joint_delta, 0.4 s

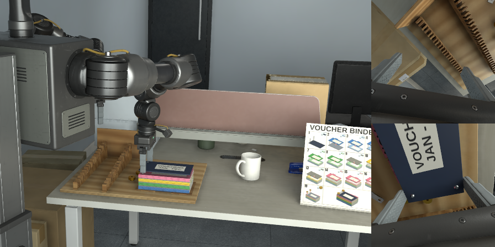R joints 87 10 -114 80 -65 1 54, 547 -107 845, 0 0 -100, -96 -29 0, 104. L joints 102 10 -128 62 -63 27 -71, 651 194 959, 0 0 -100, -59 -81 0, 110. Torso joints 776. Base. Camera -981 -974 1489, 87 41 -27, 43 -90 3

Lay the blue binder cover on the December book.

R489497496489507494493491 B500500500
